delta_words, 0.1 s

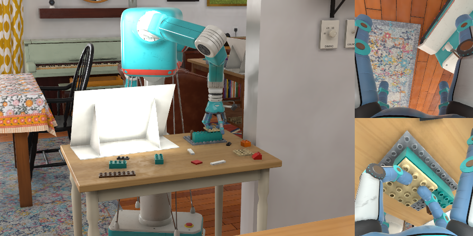R 161 542 2079, -1 100 -1, -95 -1 -31, 15, tips 0 -12 111, 87 0 116, 0 16 112, -86 0 117. L -210 863 2716, 7 100 -4, 95 -8 -31, 126, tips 0 73 123, 73 0 123, 0 -73 123, -73 0 123. Base. Camera 1339, 0 23 97, 100 0 0

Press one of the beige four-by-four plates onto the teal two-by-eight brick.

R up 3 tipaway 0 close 15t500503498i500500500m500494497r499500499 L right 0 tipaway 0 B500500500
